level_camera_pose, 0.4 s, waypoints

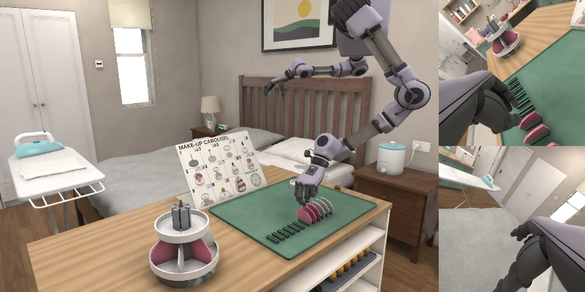R 323 199 1827, -18 98 6, -87 -19 45, 96, tips 15 -12 123, 26 105 124, 5 106 125, -16 106 122, -40 102 103. L 296 499 1016, 1 100 0, 80 -1 60, 12, tips 15 -33 124, 22 -60 125, 5 -60 126, -11 -40 66, -27 -38 59. Base. Camera 603, -1 26 96, 100 4 0
R581550707482598506413481545096t500500500i500500500m500500500r500500500l500500500 L574625504501600500580499560012t500500500i500500500m500500500r500500500l500500500 B500500500

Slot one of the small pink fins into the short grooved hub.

R581550707482598506412481544096 L574637504500600500580500560012i500500499
